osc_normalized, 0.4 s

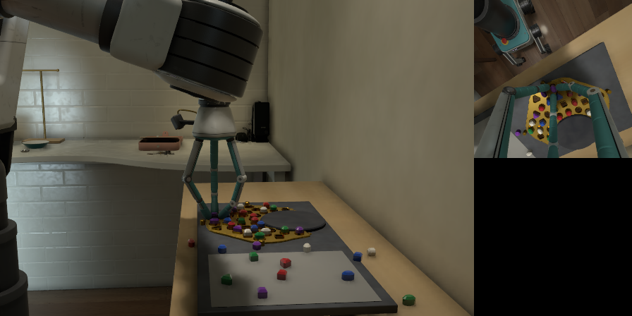R 370 174 32, 0 0 -100, 80 61 0, 15, tips 0 -15 199, 13 7 199, -11 7 199. Base. Camera 468 -741 301, -6 98 -17, 100 6 0

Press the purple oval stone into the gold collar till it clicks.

[0.017, 0.026, 0.061, 0.000, 0.000, 0.000, 0.89, 0.000, 0.025, 0.000, -0.025, -0.019, 0.001, 0.023, -0.020, 0.000, 0.000, 0.000, 0.000]
